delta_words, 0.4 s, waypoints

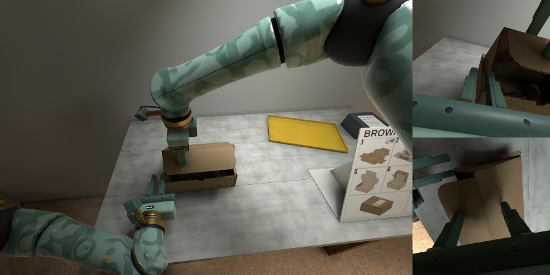R -70 372 308, -1 100 8, -9 -8 99, 64. L -145 443 256, -10 16 98, 99 -1 11, 15. Base. Head -6 46. Camera 557, 0 72 70, 100 0 0

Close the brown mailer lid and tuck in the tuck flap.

R left 1 down 2 away 1 tipaway 0 open 1 L left 58 down 2 away 45 tipnear 19 cw 8 tipright 11 close 1 B500501500
